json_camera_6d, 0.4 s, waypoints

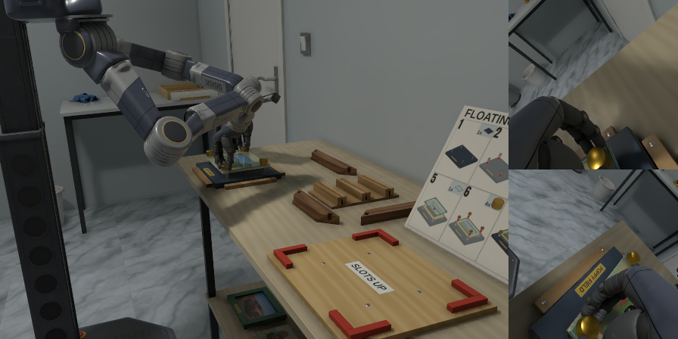R -86 -14 1479, 4 96 28, -57 -21 79, 19, tips 15 30 124, 24 63 125, 6 64 125, -10 40 65, -21 39 59. L -31 -79 1683, 5 96 29, 30 26 -92, 18, tips 16 -29 124, 24 -62 125, 6 -63 125, -10 -40 64, -21 -39 58. Base. Camera 463, -5 -96 -28
{"right": {"position": [-0.086, -0.014, 1.479], "rotation": [-0.820, 0.194, -0.538, -0.571, -0.207, 0.795], "gripper": 0.019, "thumb": [0.015, 0.030, 0.124], "index": [0.024, 0.063, 0.125], "middle": [0.006, 0.064, 0.125], "ring": [-0.010, 0.040, 0.065], "little": [-0.021, 0.039, 0.059]}, "left": {"position": [-0.031, -0.079, 1.683], "rotation": [0.952, -0.130, 0.278, 0.303, 0.262, -0.916], "gripper": 0.018, "thumb": [0.016, -0.029, 0.124], "index": [0.024, -0.062, 0.125], "middle": [0.006, -0.063, 0.125], "ring": [-0.010, -0.040, 0.064], "little": [-0.021, -0.039, 0.058]}, "base": [0.000, 0.000, 0.000]}

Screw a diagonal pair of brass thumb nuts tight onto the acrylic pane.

{"right": {"position": [-0.086, -0.013, 1.479], "rotation": [-0.964, -0.032, 0.265, 0.263, -0.284, 0.922], "gripper": 0.003, "thumb": [0.017, 0.050, 0.117], "index": [0.022, 0.052, 0.121], "middle": [0.006, 0.053, 0.120], "ring": [-0.009, 0.040, 0.060], "little": [-0.020, 0.040, 0.054]}, "left": {"position": [-0.032, -0.078, 1.683], "rotation": [0.841, 0.116, -0.529, -0.539, 0.270, -0.798], "gripper": 0.002, "thumb": [0.017, -0.052, 0.116], "index": [0.022, -0.050, 0.121], "middle": [0.005, -0.052, 0.121], "ring": [-0.010, -0.040, 0.060], "little": [-0.021, -0.039, 0.054]}, "base": [0.000, 0.000, 0.000]}
